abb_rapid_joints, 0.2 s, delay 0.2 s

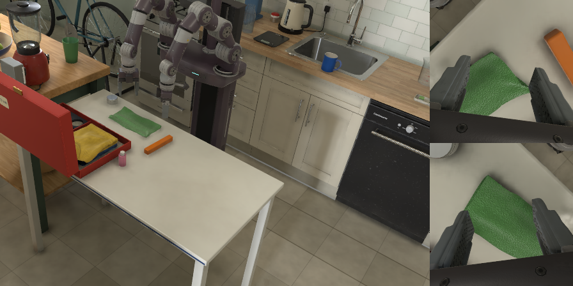R joints -12 36 8 106 0 31 -39, 447 -109 911, -1 0 -100, -77 63 1, 69. L joints -10 32 11 108 0 28 -39, 438 126 911, 1 0 -100, 76 65 1, 69. Torso joints 708. Base. Camera 1835 1296 2048, -69 -43 -58, -60 79 12
T_ROB_R: MoveAbsJ [-11.7,35.9,7.9,105.9,0.1,30.7,-39.0], vmax, fine, tool0;
T_ROB_R: g_MoveTo 68.7;
T_ROB_L: MoveAbsJ [-9.5,32.5,11.1,108.1,-0.4,27.5,-39.4], vmax, fine, tool0;
T_ROB_L: g_MoveTo 69.3;
Set_torso [708.4];
Set_base [0.0,0.0,0.0];

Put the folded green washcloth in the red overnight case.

T_ROB_R: MoveAbsJ [-11.7,35.8,7.9,105.9,0.1,30.7,-39.0], vmax, fine, tool0;
T_ROB_L: MoveAbsJ [-9.7,32.5,11.1,108.1,-0.6,27.5,-39.3], vmax, fine, tool0;
Set_base [-0.5,0.5,-0.6];
